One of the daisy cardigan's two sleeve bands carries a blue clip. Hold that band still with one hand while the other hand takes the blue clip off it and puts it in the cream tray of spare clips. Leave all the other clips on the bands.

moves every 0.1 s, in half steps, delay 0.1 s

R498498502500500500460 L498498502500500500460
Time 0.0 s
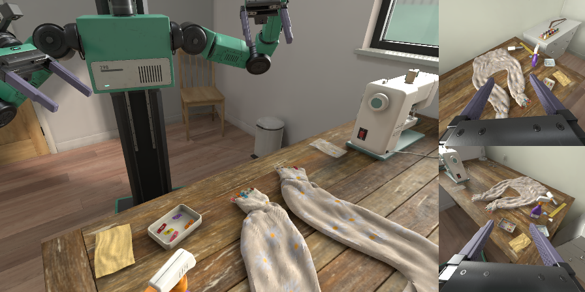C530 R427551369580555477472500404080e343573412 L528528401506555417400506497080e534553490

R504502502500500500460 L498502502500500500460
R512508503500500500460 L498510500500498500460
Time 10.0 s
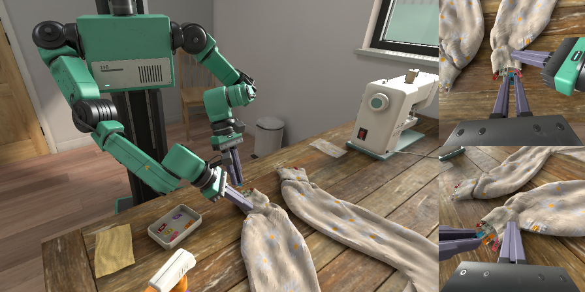C530 R521630378575567504488519403000e415576409 L513621393525591466419500441009e520579481

hold
R494492500 L498498498
R490478501 L496496496500502500500
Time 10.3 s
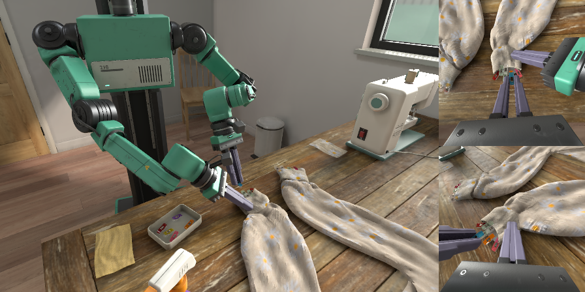C530 R521630378574567504488519403000e414576409 L513621393525591466419500441009e520579481

R480454499 L490494495
R466434494500500500540 L486492493500502500500
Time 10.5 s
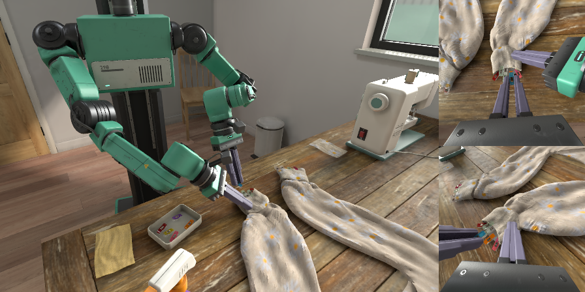C530 R520627377574567504488519403000e411578408 L513621392525591466419500441009e520580480

R439438484498504506500 L479490489500504500500
R414454473499510512500 L477488487500506500500
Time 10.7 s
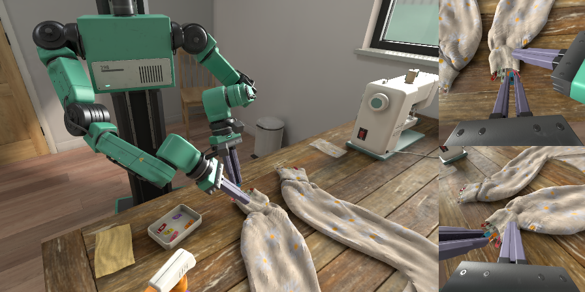C530 R516620376574567503487519403009e405579405 L511620391525591466419500442009e519580478

R400468468499514516500 L473486484500506500500e502500472
R396474467499514516500 L469486478500508500500e508494463
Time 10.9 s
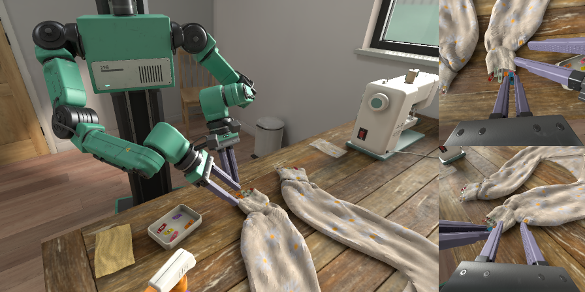C530 R509617374571570500483517403040e401580404 L509619390524591465418500443009e519580477

R394478465497512516500 L464486476502508502500e507490457
R393478463497512514500 L460484472502510502500e505490454
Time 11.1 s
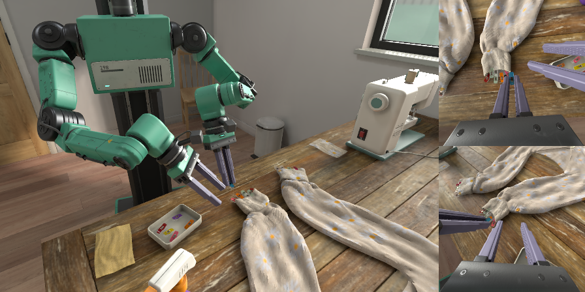C530 R498614370567574496477516404040e393580402 L506618388523591465416500446009e520580474

R393478463497512514500 L454486469500512502500e505488450
R394478465499514516500 L450488467500512502500e503486446
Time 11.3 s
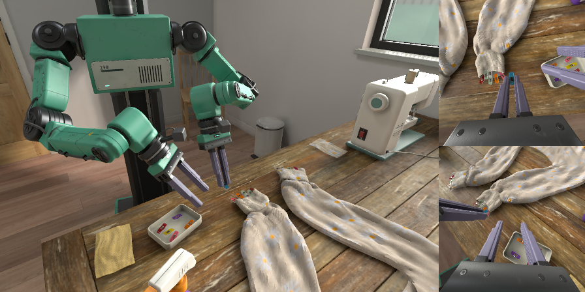C530 R485611365562578491471512405040e381580400 L501616384521591465414500449009e521578466

R394478465499514516500 L446492463502514500500e494488442
R394478465499514516500 L443496462502514500500e488490441
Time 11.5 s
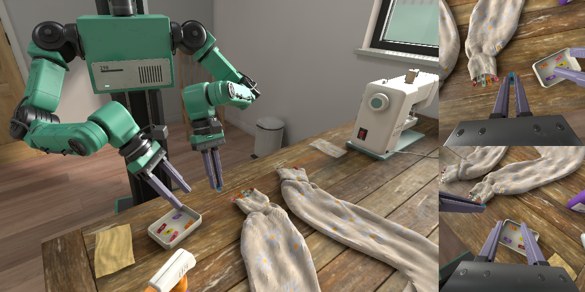C530 R474609362557581488465510407040e374578399 L496615380519592465412500453009e520577460

R394478465497512516500 L443500462500514502500e484492445
R396476465497512516500 L448502463500512502500e479498453
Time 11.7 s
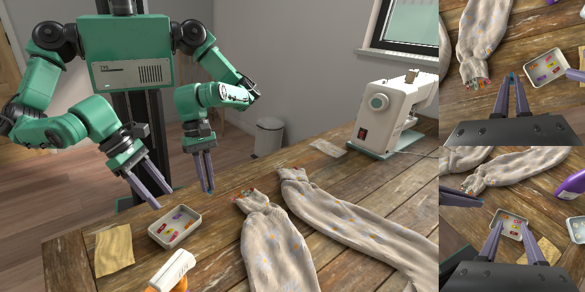C530 R462607358552584484460507408040e368576398 L490615376518592465409501458009e519576454

R402478466497512516500 L452506467500512502500e479496457
R414480471499510514500 L456508473500510502500e484492463
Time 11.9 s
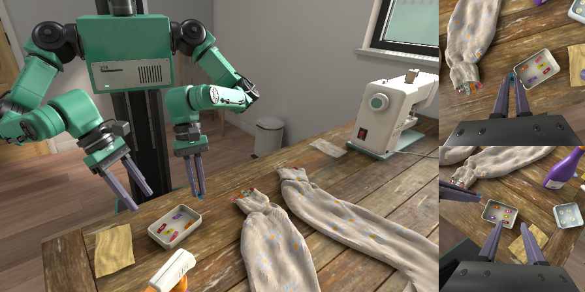C530 R452605354546587481456503410040e362573398 L484616371515592464408501462009e517576449

R439486480499508510500 L462510476500510502500e484494469
R463490488 L469510478500508502500
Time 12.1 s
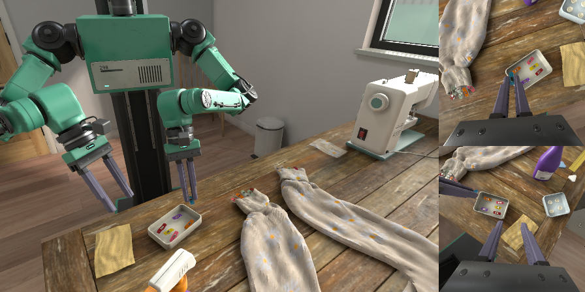C530 R443603351542588479453501412040e358571398 L480617368514592464406500465009e515575446

R482496497500502502500 L475510482500506500500
L477508485500506500500
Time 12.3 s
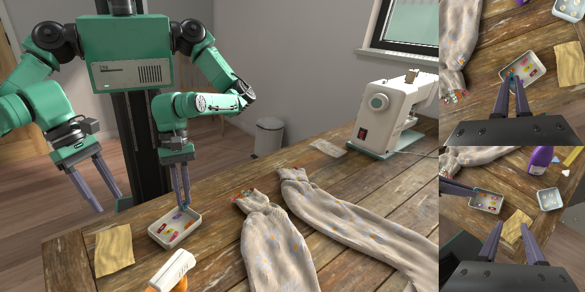C530 R441602350541589478452500412040e358571399 L477618367512593464405500467009e514575445

L481506489500506500500
L485504491
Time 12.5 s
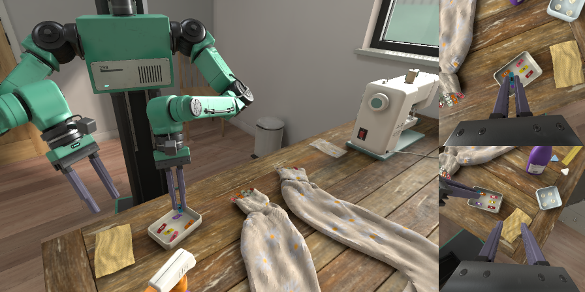C530 R440602350540589478452500412040e357571399 L474619364512593464405500470009e511575442

L490502495500502500500
L494500498
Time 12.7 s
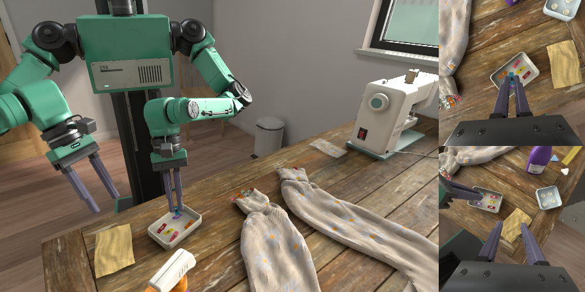C530 R440602350540589478452500412040e357571399 L473620363511593464404501471009e510575441

hold
hold
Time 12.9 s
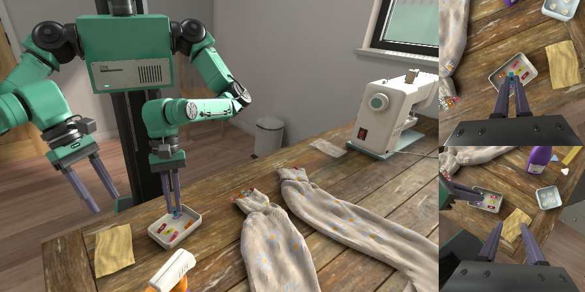C530 R440602350540589478452500412040e357571399 L473620363511593464404501471009e510575441

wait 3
R502498500 L502498502
hold
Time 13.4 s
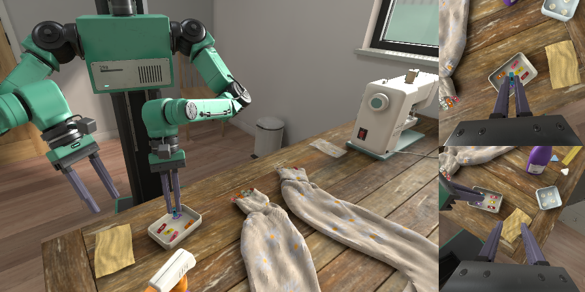C530 R440602350540589478452500412040e357571398 L473620363511593464404500471009e510575441

R502500502
hold
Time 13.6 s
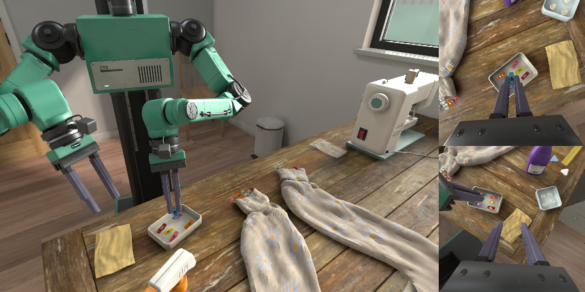C530 R440602350540589478452500412040e357571398 L473620363511593464404500471009e510575441

hold
L498508504
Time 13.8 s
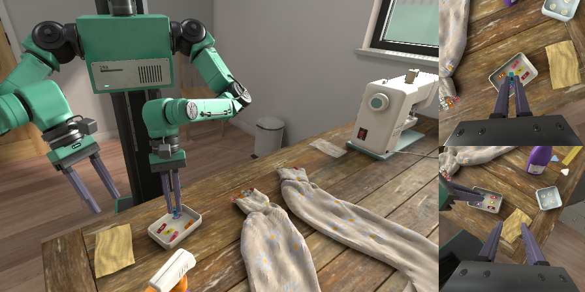C530 R440602350540589478452500412040e357571398 L473620363511593464404500471009e510575441

L496516504
L496522504
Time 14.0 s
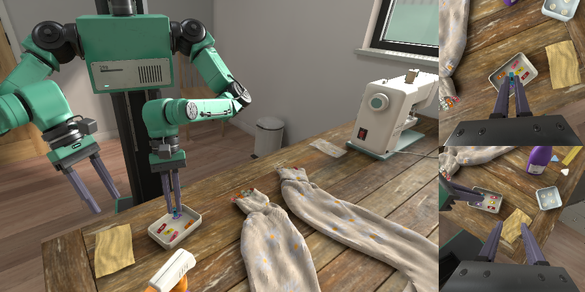C530 R440602350540589478452500412040e357571398 L473621363511593464404501471009e510576442

L498524504
L498524502
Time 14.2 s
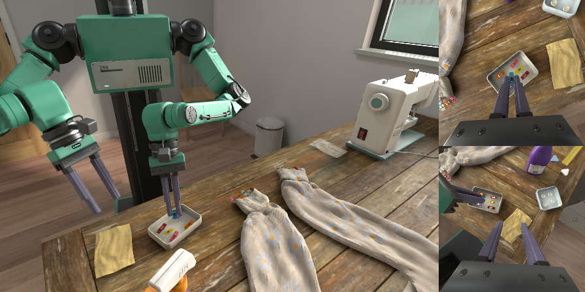C530 R440602350540589478452500412040e357571398 L472623364511593464404501471009e510576442

L500522502
L500520502
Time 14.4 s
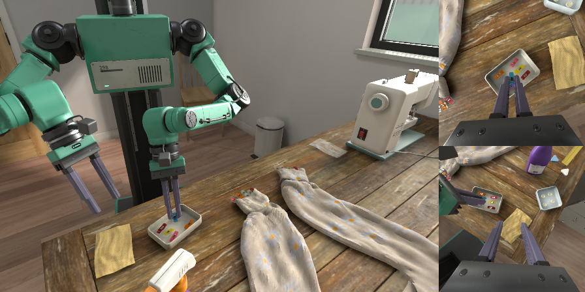C530 R440602350540589478452500412040e357571398 L472627364511593464404501471009e509577443

L500516502500500500510
L500508502500500502508
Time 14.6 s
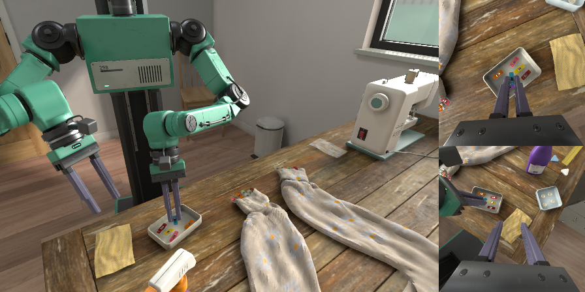C530 R440602350540589478452500412040e357571398 L472628364511593464404501471009e509578443

hold
L500502502
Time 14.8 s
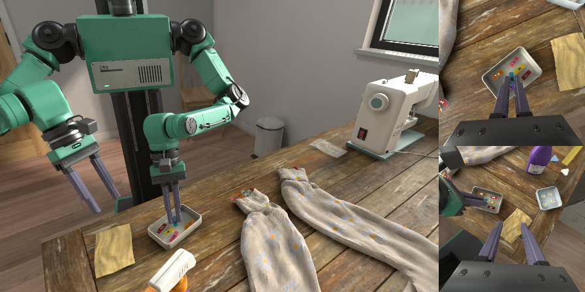C530 R440602350540589478452500412040e357571398 L472630364511593464404500471017e509578443

hold
hold
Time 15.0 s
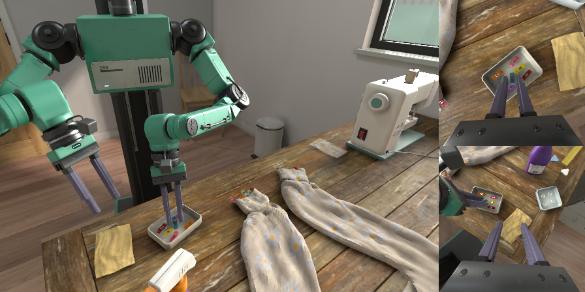C530 R440602350540589478452500412040e357571398 L472630364510593464404500471017e509578443

hold
L500488502
L500478502
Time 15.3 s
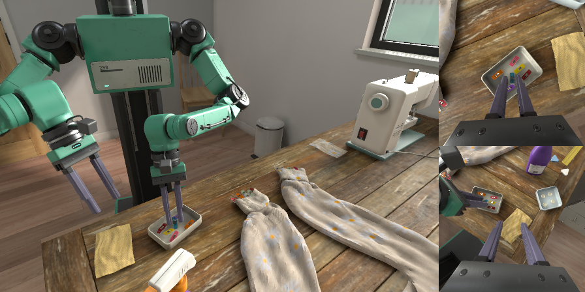C530 R440602350540589478452500412040e357571398 L472630364510593464404500471017e509578443

L500464502
L500454504500500498523
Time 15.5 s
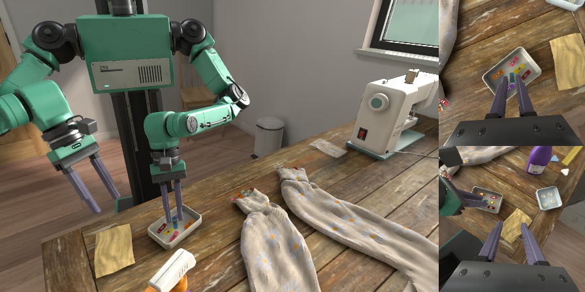C530 R440602350540589478452500412040e357571398 L472627364510593464404500471017e510577443

L498446506
L497440510500500500500e515474485
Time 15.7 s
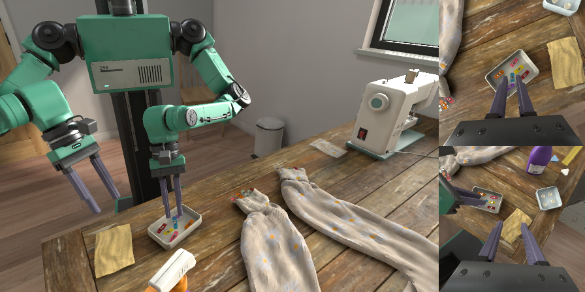C530 R440602350540589478452500412040e357571398 L472622364511593464404500471017e511575441

L497436514e517470485
L497440516e517470485
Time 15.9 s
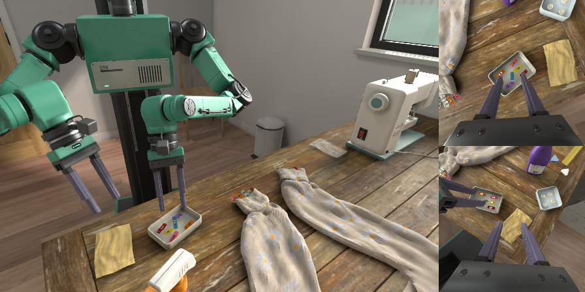C530 R440602350540589478452500412040e357571398 L471615365511593464404500472040e513572440

L497454512e513474487
L499470508e509480489
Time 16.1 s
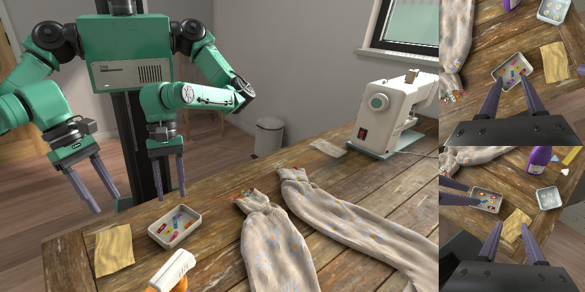C530 R440602350540589478452500412040e357571398 L471609367511593464404500472040e514569439

L498486506e506488494
Le502496498
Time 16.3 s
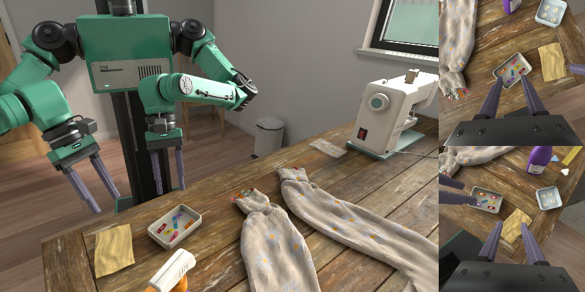C530 R440602350540589478452500412040e357571398 L471607367511593464404500471040e515568438

L500498502
hold
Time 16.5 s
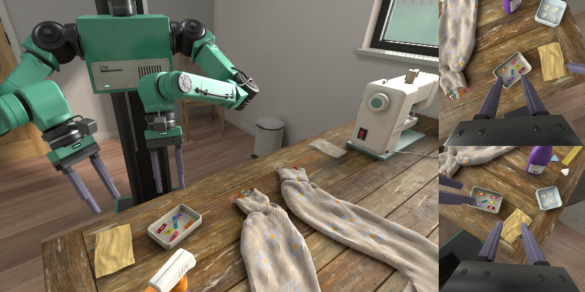C530 R440602350540589478452500412040e357571398 L471607367511593464404500471040e515568438

hold
hold
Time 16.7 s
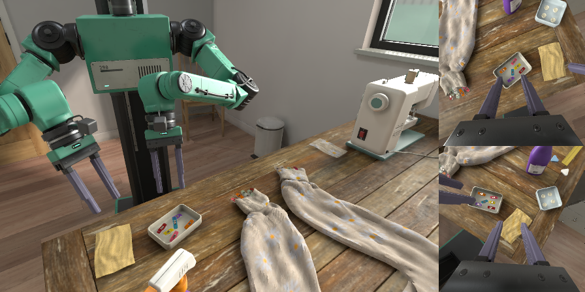C530 R440602350540589478452500412040e357571398 L471607367511593464404500471040e515568438

hold
hold
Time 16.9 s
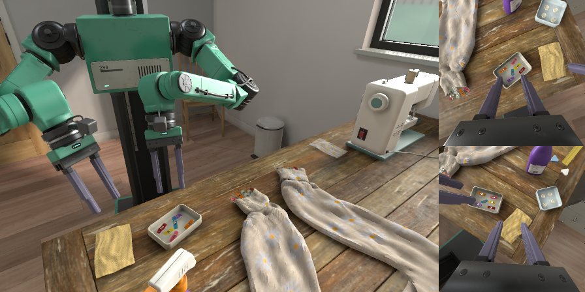C530 R440602350540589478452500412040e357571398 L471607367511593464404500471040e515568438

hold
hold
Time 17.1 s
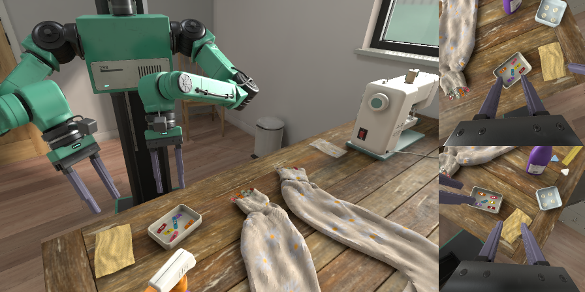C530 R440602350540589478452500412040e357571398 L471607367511593464404500471040e515568438

done
